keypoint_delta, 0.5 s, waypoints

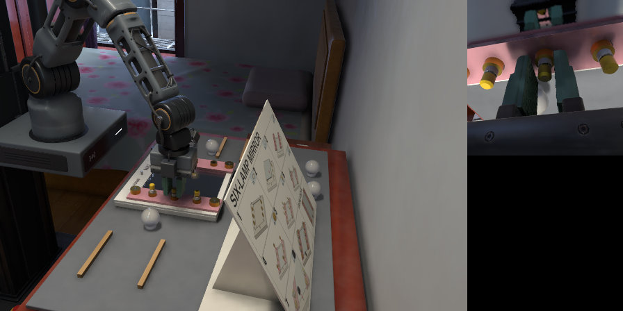R -110 533 816, 0 100 0, 98 0 -18, 20. Base. Camera 599, 3 47 88, 100 -6 0

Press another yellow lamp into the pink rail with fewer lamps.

R530470550494500501506500499 B500500500
